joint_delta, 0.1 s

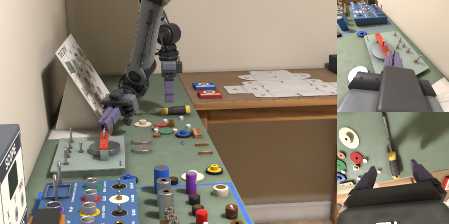R joints 29 17 -106 88 -45 -55 -30, 129 -30 71, 0 0 -100, -6 -100 0, 94. L joints 28 17 -111 54 7 -97 149, 337 307 77, 45 83 -34, 87 -49 -5, 8. Torso joints 716. Base. Camera 267 1793 526, -7 -96 -27, -100 8 -2

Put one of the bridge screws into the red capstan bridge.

R500497494491511505494500 L500500500501500500500493 B500500500
